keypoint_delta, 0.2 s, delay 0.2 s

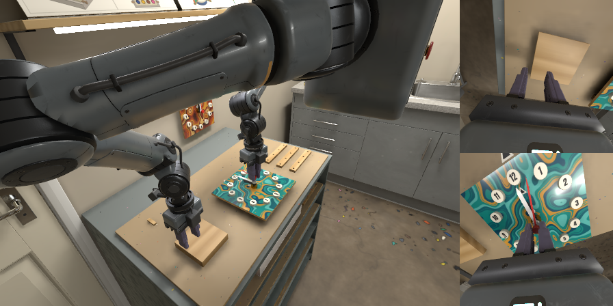R 57 532 696, 0 100 -1, 79 0 61, 15. L -150 530 425, 0 100 0, 59 0 81, 36. Base. Camera 633, -4 52 85, 100 7 0

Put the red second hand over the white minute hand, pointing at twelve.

R500504501511500508487500490 L500500500500499500500499500 B500500500
